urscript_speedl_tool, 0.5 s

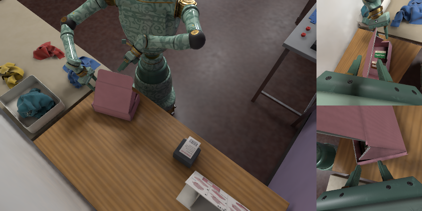R -403 1219 854, 45 88 -15, -30 0 -95, 49. L -216 1045 855, -66 65 -38, 22 65 73, 44. Base. Camera 1334, 0 86 50, 100 0 0

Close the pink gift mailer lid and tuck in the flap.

speedl(in_tool([0.001, 0.000, -0.001, 0.02, -0.01, -0.01]), a=5) # right
rq_move(142) # right
speedl(in_tool([0.002, -0.003, 0.003, 0.00, 0.00, 0.00]), a=5) # left
rq_move(153) # left
set_base([0.000, 0.000, 0.000])
